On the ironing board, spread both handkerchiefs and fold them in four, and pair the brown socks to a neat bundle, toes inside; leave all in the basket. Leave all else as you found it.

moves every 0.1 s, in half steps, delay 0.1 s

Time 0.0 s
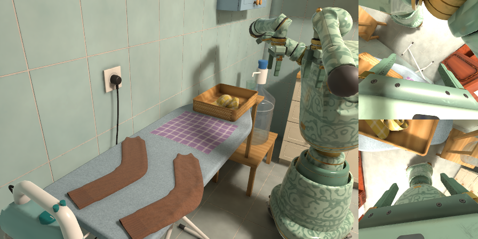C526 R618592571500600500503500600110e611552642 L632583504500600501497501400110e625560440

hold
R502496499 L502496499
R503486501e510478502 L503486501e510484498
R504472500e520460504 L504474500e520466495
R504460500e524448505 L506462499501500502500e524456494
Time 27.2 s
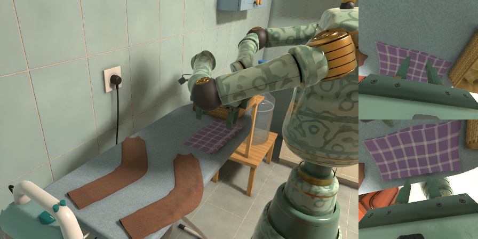C526 R555622480494600504553500585041e585549544 L528622497503600498553500585040e524568427

R498574505500494500500 L517528488500492500500
R500544500 L515526489500496500500
R502520499501502502490 L510524493500498500500
R502506499500504500490 L507516497
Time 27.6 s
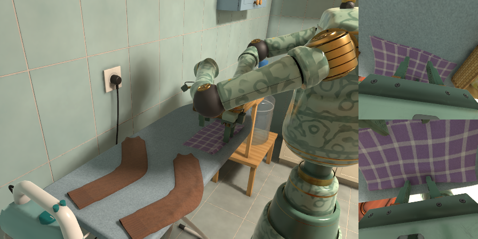C526 R554635481494600504550500587041e587561543 L531627495503600498549500587044e526572424

R500506500500504500490 L504506498
R500508500500506500490 L501500497
R501506502500506500490 L501500497
R500506500500506500490 L502502499
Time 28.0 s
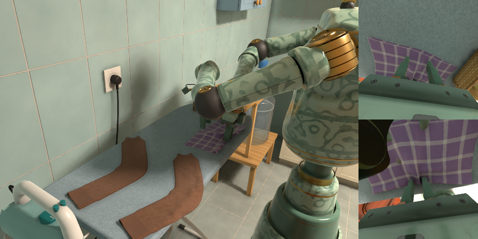C526 R554635481494600504552500585017e587561543 L532629494503600498549500587044e526573424

R502506499500504500492 L502502499
R505500498500504500494
R510492493498502501495
R514488492
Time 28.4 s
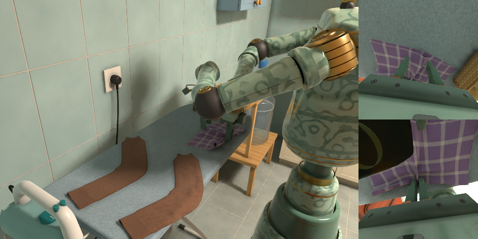C526 R554634481494600504555500584002e587560543 L532630494503600498549500587044e526573424

R512488492
R508492494
hold
hold
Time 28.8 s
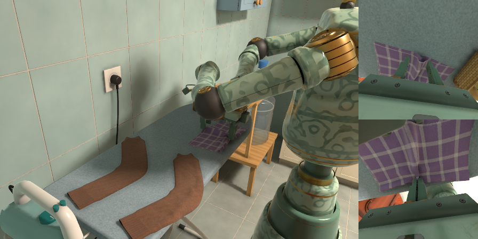C526 R557633479494600503555501584002e587559543 L532629494503600498549500587044e526573424

hold
L506518499
L511536500
R500500500 L509536500
L503524503
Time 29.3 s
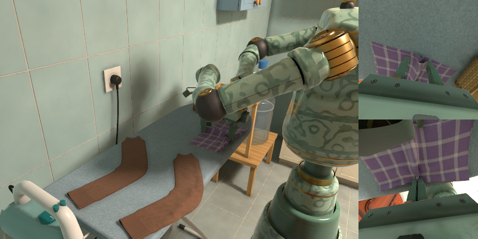C526 R556633479494600503555501584002e586559543 L533633494503600498549500587044e528575424

L501516502500502500500
L500508500500504500490
L500508500502504499490
L500508500502504499490
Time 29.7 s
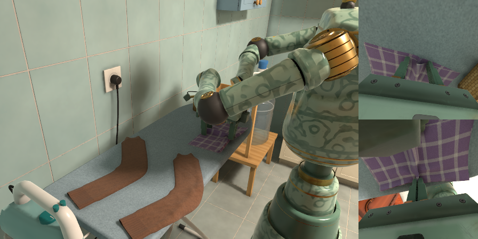C526 R557633479494600503555501584002e586559543 L534636494503600497550501587040e529577424

L500508500502506499490
L501508502502506499490
L503508501501504497490
L503506501501504497490
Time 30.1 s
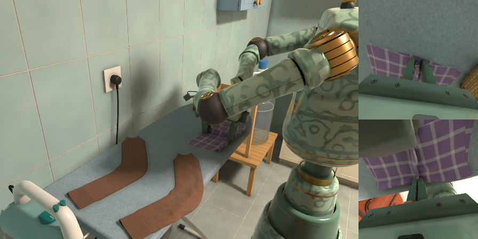C526 R557633479494600503555501584002e586559543 L533636494502600498553501585020e529577424

L503504501501504497492
R501498502 L503500501502502499494
R500492500 L503486501
R500486500 L502476499
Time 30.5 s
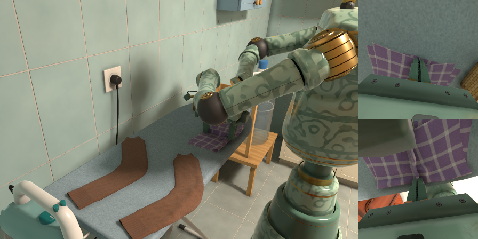C526 R557633479494600503555501584002e587559543 L533636494503600498555500584003e529577424

R502488499 L500478500
hold
hold
R500500500
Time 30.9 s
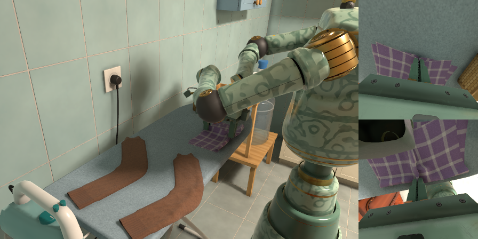C526 R557631479494600503555501584002e586558543 L534633494503600498555500584003e527575424

R499496498 L501496497
R498474495 L499474494498500501500
R493450490498500501500 L495450489496500500500
R490428483496500502500 L491426484496500500500
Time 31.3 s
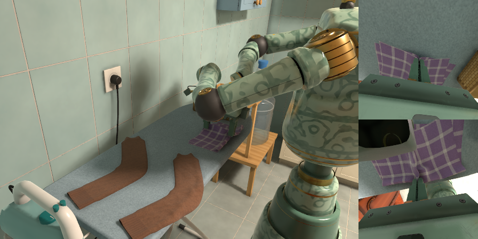C526 R556627479494600503555501584002e586556543 L533629493503600498555501584003e527574423

R486414478496500502500 L487414477496500502500
R482408471 L482408471496500502500
R480410465498500501500e488450474 L480408465496500500500e479438477
R474412461497500503500 L477410460496500500500e483438472
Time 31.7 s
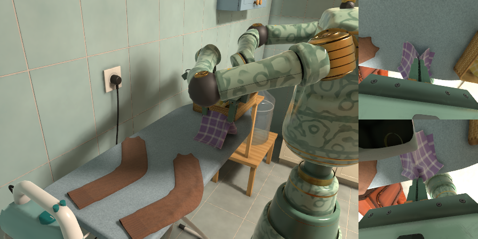C526 R553609474493600501554503584002e583545541 L530611488502600495555503584003e522562421

R474426461 L476424461496500500500e488444468
R488490479 L488488479e499490483
R506556504 L504554505
R521582532501500497500 L519582533501498497500
